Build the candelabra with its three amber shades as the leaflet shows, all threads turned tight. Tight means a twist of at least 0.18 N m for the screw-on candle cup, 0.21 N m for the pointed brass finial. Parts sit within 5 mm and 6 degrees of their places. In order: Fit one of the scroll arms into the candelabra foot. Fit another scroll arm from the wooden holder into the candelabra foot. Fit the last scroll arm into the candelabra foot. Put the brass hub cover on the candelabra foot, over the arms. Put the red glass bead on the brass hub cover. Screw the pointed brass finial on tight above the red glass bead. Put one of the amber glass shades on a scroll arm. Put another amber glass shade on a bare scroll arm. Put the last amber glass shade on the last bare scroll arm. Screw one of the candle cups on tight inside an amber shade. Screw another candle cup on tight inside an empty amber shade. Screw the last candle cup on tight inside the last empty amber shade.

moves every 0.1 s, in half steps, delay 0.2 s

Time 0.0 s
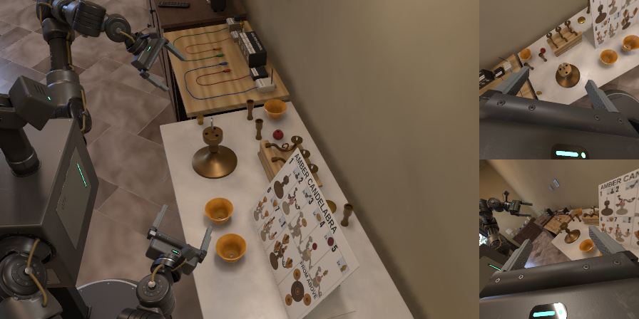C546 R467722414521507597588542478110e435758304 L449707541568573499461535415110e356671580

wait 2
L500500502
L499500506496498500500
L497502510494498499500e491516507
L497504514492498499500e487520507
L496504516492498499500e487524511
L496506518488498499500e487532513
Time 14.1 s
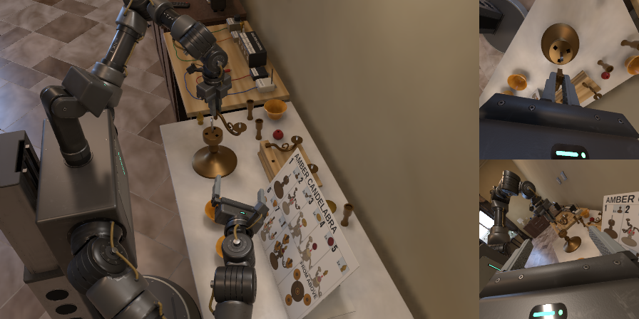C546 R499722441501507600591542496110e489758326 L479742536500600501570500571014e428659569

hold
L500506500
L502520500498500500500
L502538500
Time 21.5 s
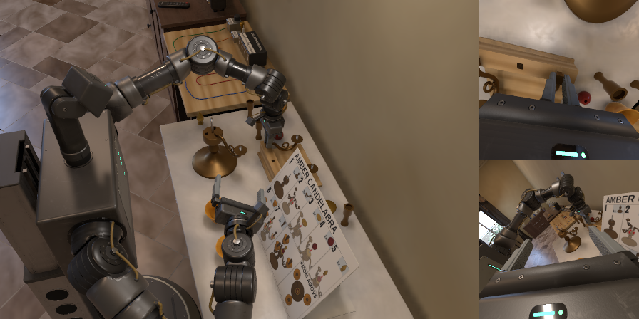C546 R499722441501507600591542496110e489758326 L524787544494600499474500596014e469696552

L494428499500516498500
L490446501500534500500
L484462502500552500500e482456498
L480472502500562500500
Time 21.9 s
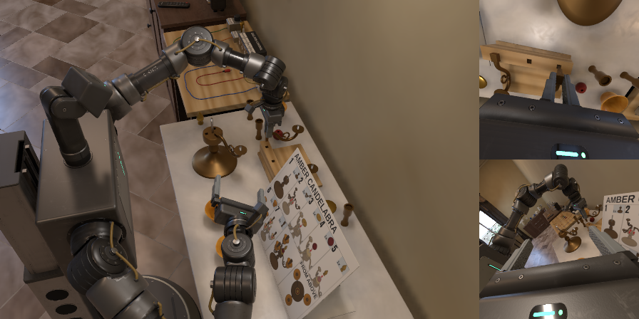C546 R498722441501507600591542496110e489758326 L523772544495600499479500598014e467687551

L480472502502562498500
L480472502500562498500
L480472502500562498500
L480472502500564500500
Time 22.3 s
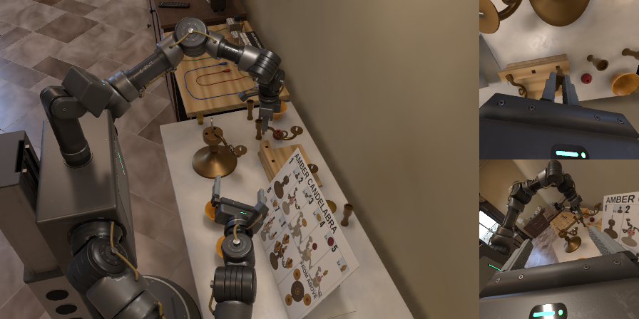C546 R498722441501507600591542496110e489758326 L520766544495600501519500598014e463679551

L480470500500564500500e479478512
L480470500500564500500e477478512
L482472500500562498500e475474510
L482472502498562498500e475470506
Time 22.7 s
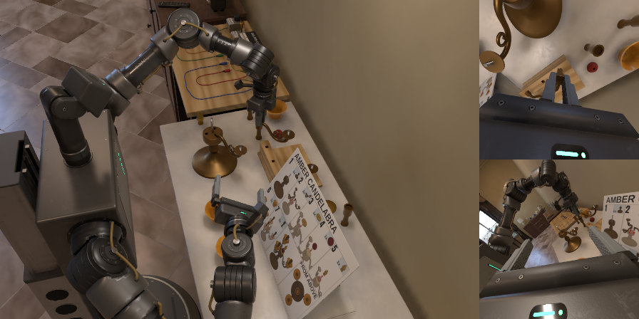C546 R498722441501507600591542496110e489758326 L516760544496600503560500580014e459674553

L480472502498562500500e475478512
L480470500498562500500e476484516
L480472500500564500500e477482512
L480470502500564500500e473474507
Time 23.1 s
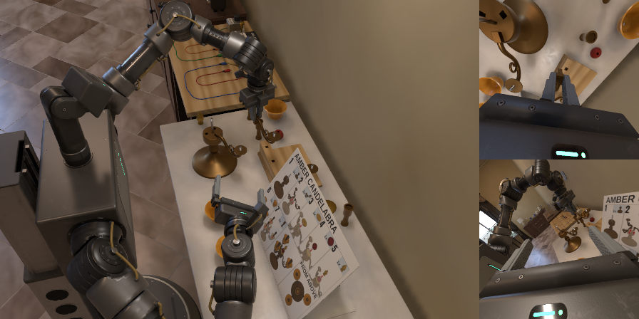C546 R498722441501507600591542496110e489758326 L513755545498600504586500552014e454669555

L480472500498562500500e474474503
L480472500498562500500e473482509
L480474500498562500500e476490516
L480474500498564500500
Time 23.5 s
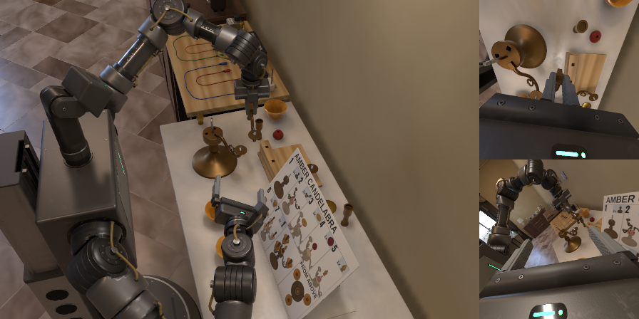C546 R498722441501507600591542496110e489758326 L508749545500600504600500504014e449664556

L480474500500564500500
L480474500500564500500
L480474500500562502500
L480474500498562502500
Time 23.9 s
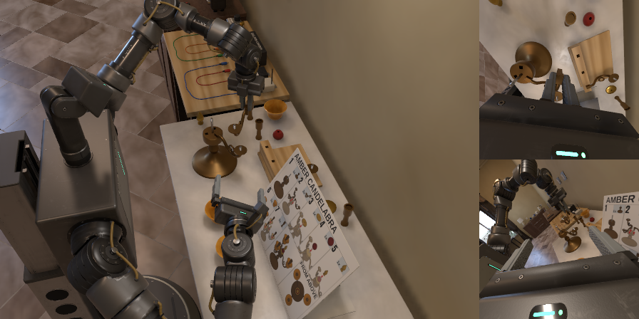C546 R499722441501507600591542496110e489758326 L504744545502600504592500460014e443661559

L480474500498562502500e477490510
L480474500498562502500
L480476500500562502500
L480482500500564502500
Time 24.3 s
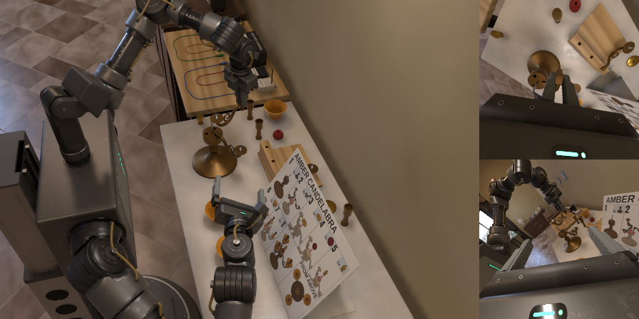C546 R499722441501507600591542496110e489758326 L500740545502600503569500428014e438658560

L478488498500564502500
L478492500498564502500
L478496502498562502500e484504517
L478498502500562502500e486506517
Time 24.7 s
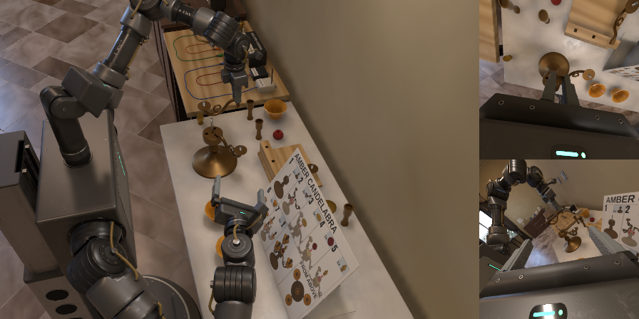C546 R498722440501507600591542496110e489758326 L496736545502600502526501403014e434655561

L480500500500562502500
L480498498500564502500
L478498498500564502500
L478498500500562502500
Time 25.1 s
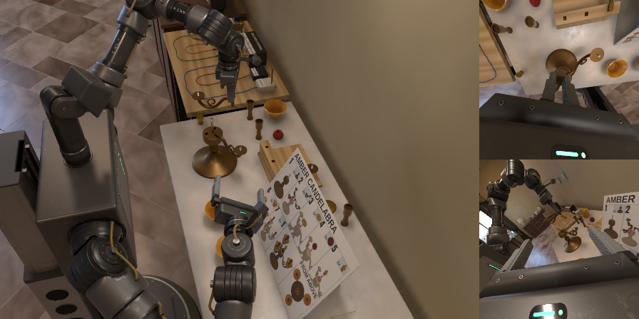C546 R498722441501507600591542496110e489758326 L492735545502600500488501401014e430655564

L478498502500562502500e487504511
L480498502502564502500e489506513
L480498500502564502500e487500509
L480498500502562502500e486494503
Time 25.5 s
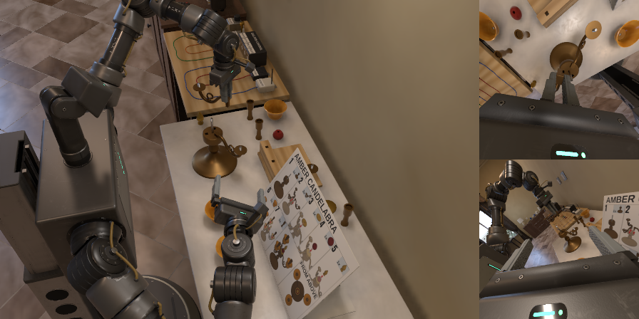C546 R498722441501507600591542496110e489758326 L487735545501600499441500419014e427655565

L478498500502562502500e482492502
L478498500502564502500e482492502
L480498502500564502500e482492502
L480498502500562502500e485502509
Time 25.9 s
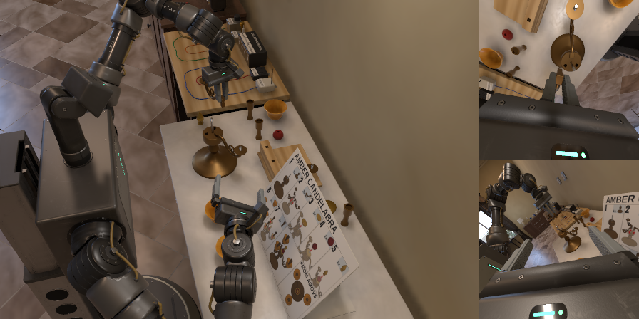C546 R498722441501507600591542496110e489758326 L484735545501600500415500448014e424655567

L480498502502562502500e488510515
L480502500502562500500e489508513
L482508500502558500500
L486518501502540500500
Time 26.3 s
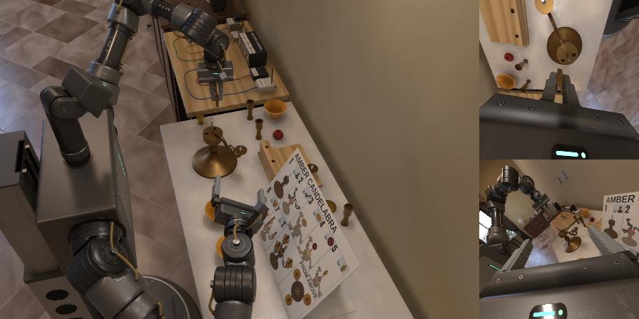C546 R498722441501507600591542496110e489758326 L480735546500600499400500490014e421655569

L494528499502518500500
L498528500
L500520500
hold
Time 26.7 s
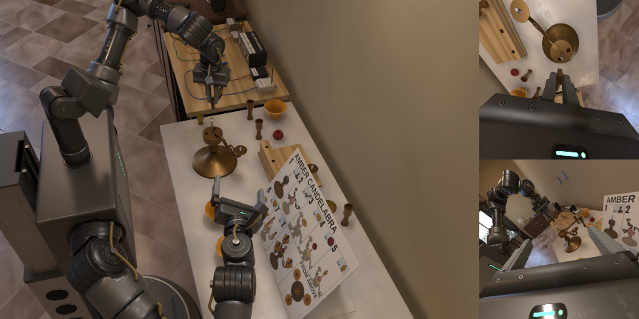C546 R498722441501507600591542496110e489758326 L476739546500600500403500525014e420657571

hold
hold
hold
L500500500
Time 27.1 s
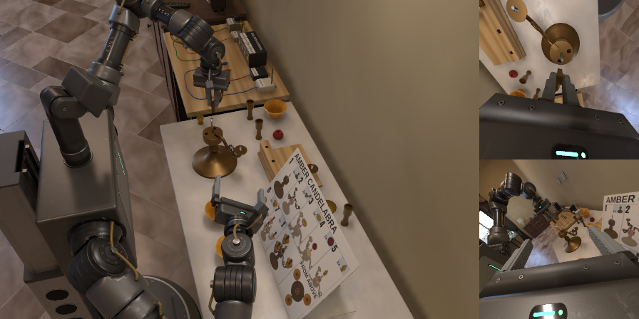C546 R498722441501507600591542496110e489758326 L476742546500600500403500524014e421658572

L500508502500502500500
L498522504
L498538504500502500500
L500552502e518536522
